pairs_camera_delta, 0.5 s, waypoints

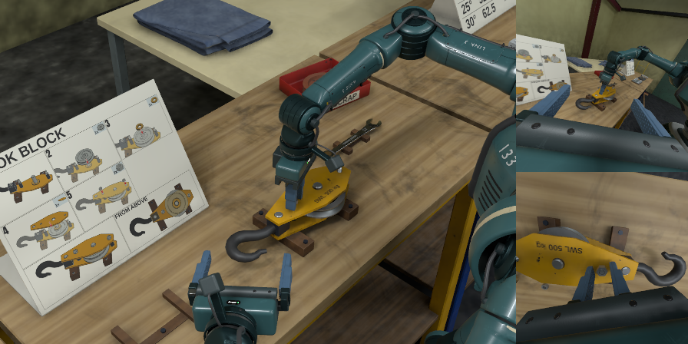R 74 54 1373, -1 77 64, -40 58 -71, 28. L -17 134 1001, 13 -57 81, 99 2 -14, 110. Base. Camera 996, 0 -78 -63

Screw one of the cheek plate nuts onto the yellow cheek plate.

R: position x=+1 y=-1 z=+0 rotation rx=+0.1 ry=-12.8 rz=-10.6 grip=-28 | L: position x=+0 y=+0 z=+0 | base forward=+0 left=+0 turn_left=+0.0
